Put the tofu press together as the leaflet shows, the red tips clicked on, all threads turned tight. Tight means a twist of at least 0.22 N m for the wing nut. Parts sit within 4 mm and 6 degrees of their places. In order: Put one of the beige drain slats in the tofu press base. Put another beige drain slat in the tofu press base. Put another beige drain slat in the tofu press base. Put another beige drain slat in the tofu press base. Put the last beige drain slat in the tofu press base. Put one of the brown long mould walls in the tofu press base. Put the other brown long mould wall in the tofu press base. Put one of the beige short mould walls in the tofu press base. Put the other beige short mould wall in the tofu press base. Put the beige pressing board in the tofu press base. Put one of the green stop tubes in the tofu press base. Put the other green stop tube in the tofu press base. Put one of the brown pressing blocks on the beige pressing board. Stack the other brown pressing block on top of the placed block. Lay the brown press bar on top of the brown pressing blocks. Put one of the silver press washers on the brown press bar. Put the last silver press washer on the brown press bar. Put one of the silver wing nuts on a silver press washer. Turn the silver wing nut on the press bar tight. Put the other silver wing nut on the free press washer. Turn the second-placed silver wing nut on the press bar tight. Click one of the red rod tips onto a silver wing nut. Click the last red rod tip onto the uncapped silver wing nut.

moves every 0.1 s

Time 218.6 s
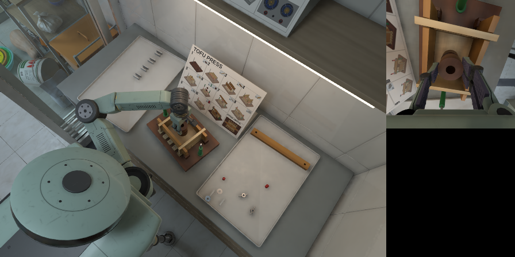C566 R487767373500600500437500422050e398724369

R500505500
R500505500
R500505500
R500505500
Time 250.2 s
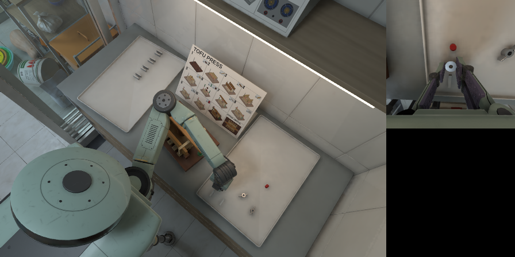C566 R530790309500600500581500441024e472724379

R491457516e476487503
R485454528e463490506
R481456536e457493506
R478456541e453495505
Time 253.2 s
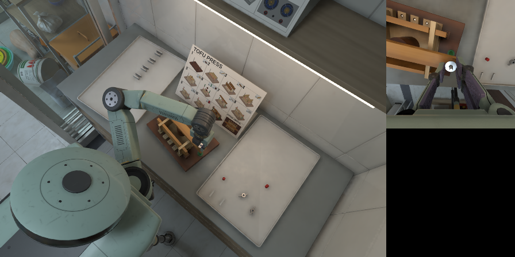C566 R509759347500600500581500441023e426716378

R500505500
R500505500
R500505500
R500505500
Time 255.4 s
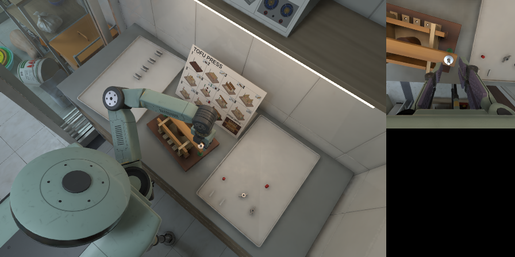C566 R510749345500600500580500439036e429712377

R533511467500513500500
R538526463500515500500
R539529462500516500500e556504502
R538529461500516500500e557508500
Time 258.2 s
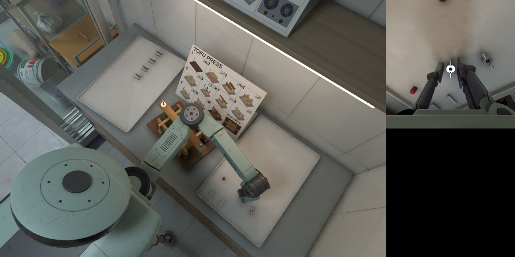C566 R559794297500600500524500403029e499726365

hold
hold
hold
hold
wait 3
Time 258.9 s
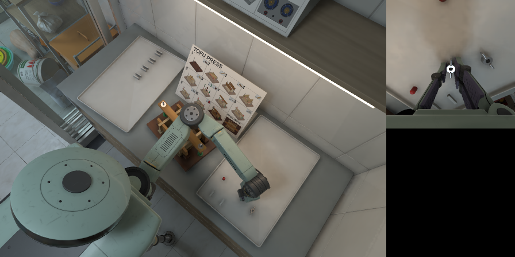C566 R559794297500600500524500403016e500726365

R500490501
R499478504
R494470515500502500500
R487467528500505500500
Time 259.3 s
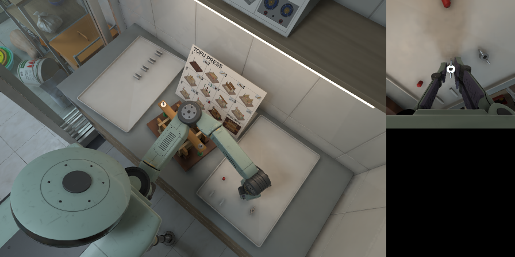C566 R558786300500600501523500403016e496722366

R480472543500507500500
R475481552500509500500
R472485556500509501500
R471485556501509501500
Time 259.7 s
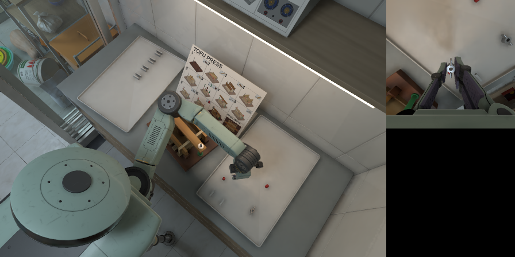C566 R548776321501600500511500401016e476720376

R470485555501509501500e448507518
R468485554500509501500
R466485554500509501500
R464485552501509501500
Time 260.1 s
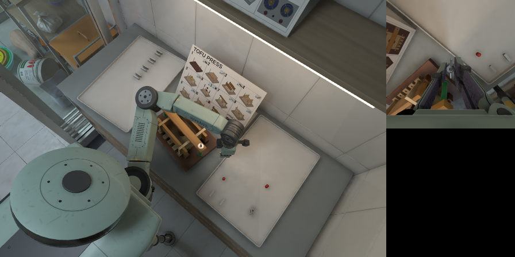C566 R534770344501600500497500400016e453723382

R462485551501509501500e445491498
R462485549500508501500e447489494
R459484548500508501500e448493492
R456485545500508500500e450493488
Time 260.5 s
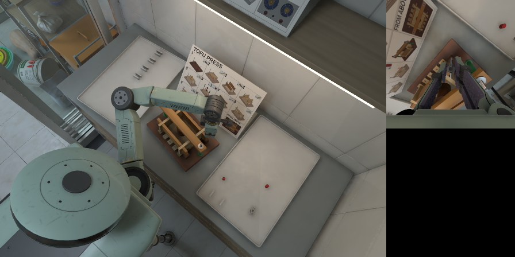C566 R517763365501600500485500401016e430721381

R453485542501508500500e450494485
R451484538501507501500e453493482
R449485534500507501500e455490478
R448485532500506501500e457494477
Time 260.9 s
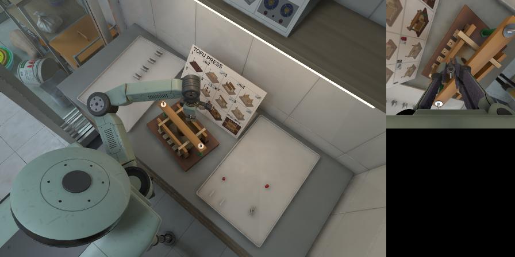C566 R499757380501600500475501403016e408718372

R446485531500506501500e460491474
R446486531500506501500e465494475
R450487529501506500500e471499479
R458491524501505500500e477494479
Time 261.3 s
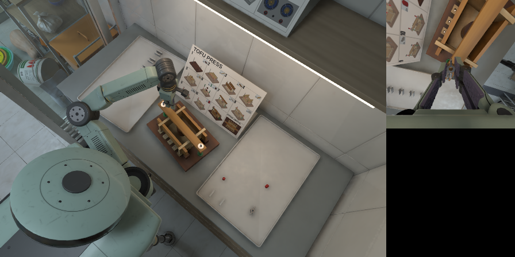C566 R473750395501600500465501406016e393716362

R472501516500503501500e485493484
R487510508e492500493
R497510503
hold
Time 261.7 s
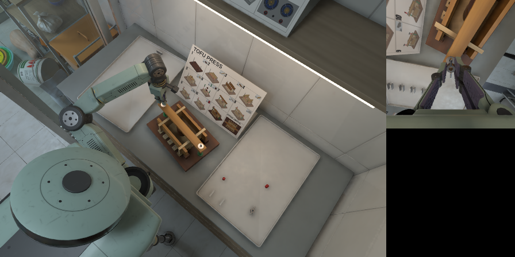C566 R465752400500600500462500407016e388715358

hold
hold
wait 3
R500502500
R500504500
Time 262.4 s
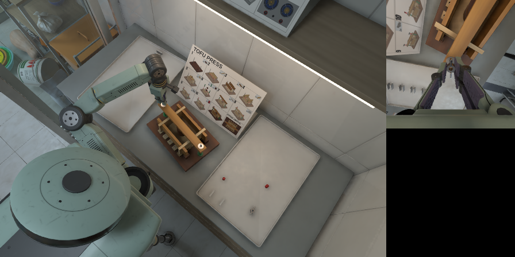C566 R465752399500600500463500407016e388716358

R500505500
R500505500
R500505500
R500505500
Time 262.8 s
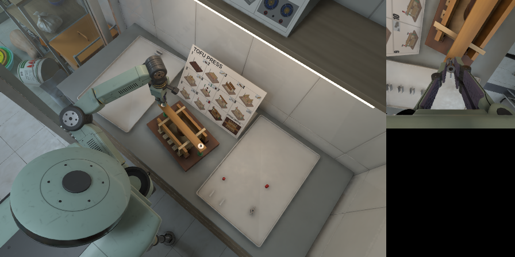C566 R465755399500600500463500407016e388717358

R500505500
R500505500
R500505500
R500505500
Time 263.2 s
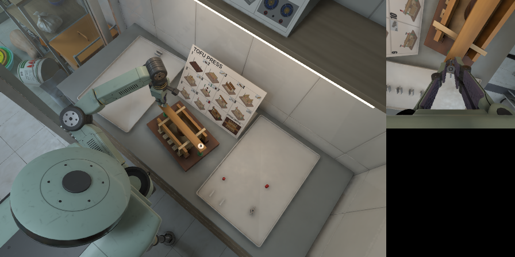C566 R465757399500600500463500407016e388718358

R500505500
R500505500
R500505500
R500505500
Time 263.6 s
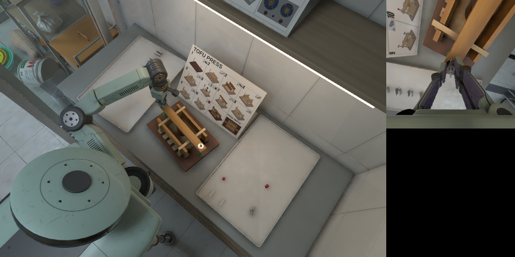C566 R465759399500600500463500407016e387719358

R500504500
hold
R500500500
hold
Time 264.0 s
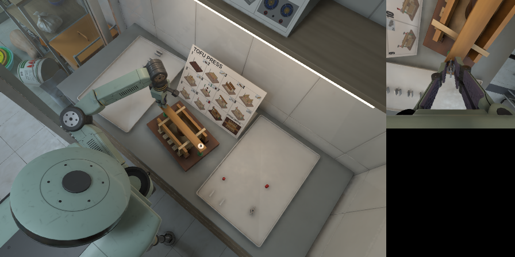C566 R465759400500600500463500407016e387719358

hold
hold
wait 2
R500500500500523500500e499499499
R500501499500546500500e500501500
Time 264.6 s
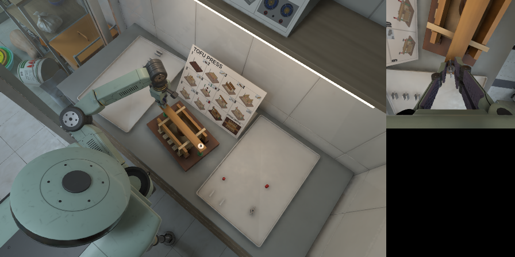C566 R465759400500600500450500413016e387719358

R501501499500555500500e500505502
R501501499500556500500e500502501
R500501499500556500500e499501500
R500501499501553500526e499497498
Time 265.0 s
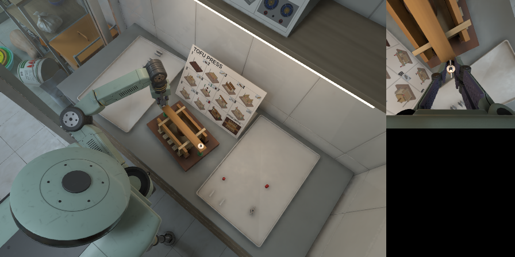C566 R465759399501600500402501478016e387720358

R501501499500532500500
R501500500500511500500
hold
hold
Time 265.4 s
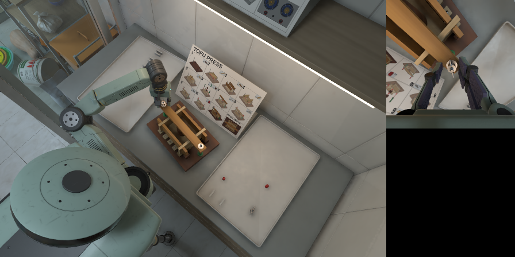C566 R465759399501600500400501507036e387719358

hold
R498500498500498500500
R491501488500492500500
R484500478500485500500
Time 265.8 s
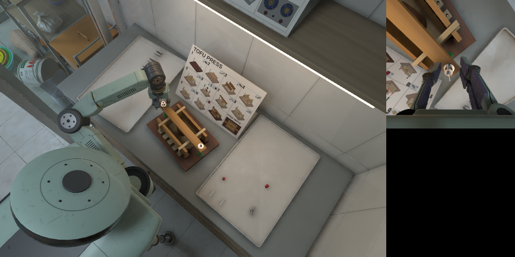C566 R462760396501600501400501499042e385719356

R477499481500481500500
R474500493500480500500e482494476
R477501508499480500500
R485500520499480500500
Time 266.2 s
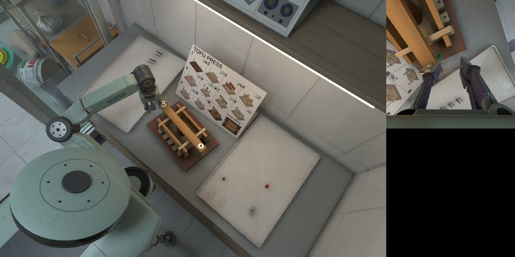C566 R453760395501600501405501470042e378717347

R499500525499480500500
R514500522500480500500
R526500510500480501500
R531499497501481500500
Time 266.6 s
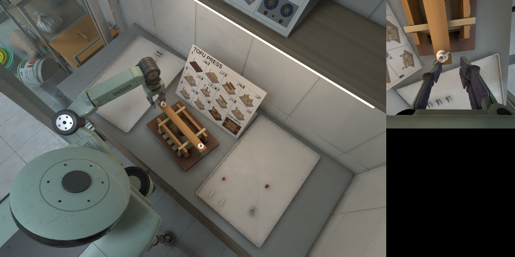C566 R460760402500600500418500443041e384713352

R529500482501481500500
R520500471500480500500e503499502
R507499468500480499500e492504494
R492500473500481499500
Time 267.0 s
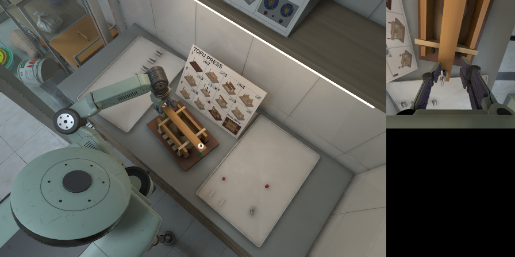C566 R466760392500600501436501423042e385711353

R480500484500481499500
R474499496499481500500
R478499511499480500500e491502490
R486500523499480500500e499511506
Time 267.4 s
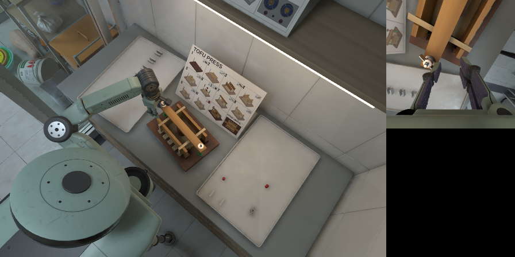C566 R457759391501600501464501407042e379711345

R502500526500481500500e510506516
R518500523500481500500
R530500513500480500500e524492521
R535500501500480500500e523500523
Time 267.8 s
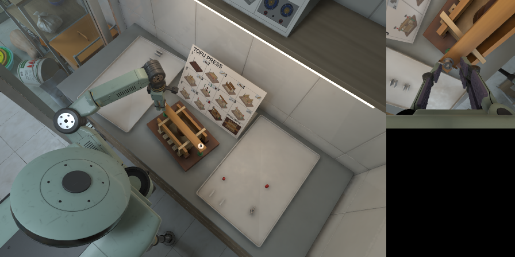C566 R465759398500600499493500400042e386711353

R531500487501481500500e515500515
R521500477501481500500e506502507
R505500473500480500500e494506498
R491500476500480499500e486503488
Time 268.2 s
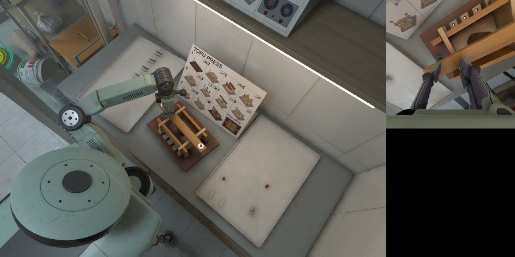C566 R471760389500600501523501403042e389712357

R479500488500481499500e481499481
R474500499499481500500
R479500514499480500500
R489500526500480500500
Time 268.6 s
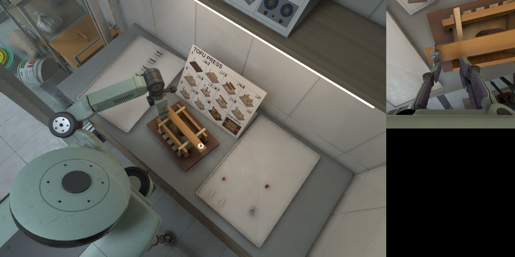C566 R463760389501600501547500412041e382711350

R504500531500481500500e514498513
R518499529500480500500e522506525
R528500518500480500500e525502525
R533500506501481500500e524495519
